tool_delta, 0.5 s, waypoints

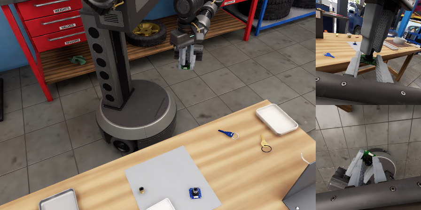R 81 510 738, 0 100 0, -85 0 -53, 19. L 82 539 741, -20 0 -98, -98 0 20, 31. Camera 1393, -3 71 71, 100 4 0

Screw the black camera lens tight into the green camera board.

R501500500500500475494 L500500500500500500494
